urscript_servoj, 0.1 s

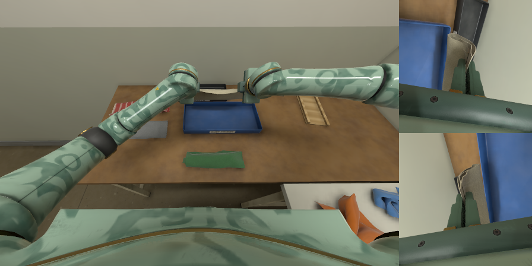R joints 95 42 -103 111 60 -80 17, 586 -181 173, 70 -1 -71, -71 -1 -70, 3. L joints 57 12 -56 101 48 -115 5, 584 46 172, 70 1 -71, 71 0 70, 4. Torso joints 325. Base. Head 0 58. Camera 140 0 546, 53 0 -85, 0 -100 0
servoj([1.6655, 0.7408, -1.7980, 1.9453, 1.0440, -1.3945, 0.2977]) # right
rq_move(248) # right
servoj([0.9921, 0.2094, -0.9763, 1.7586, 0.8446, -2.0034, 0.0804]) # left
rq_move(247) # left
set_torso([0.325])
set_base([0.000, 0.000, 0.0000])
set_head([0.0016, 1.0120])

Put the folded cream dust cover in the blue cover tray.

servoj([1.6504, 0.7548, -1.8010, 1.9268, 1.0209, -1.3600, 0.2722]) # right
rq_move(255) # right
servoj([0.9973, 0.1912, -0.9940, 1.7193, 0.8200, -1.9703, 0.0740]) # left
rq_move(248) # left
set_head([0.0032, 1.0116])
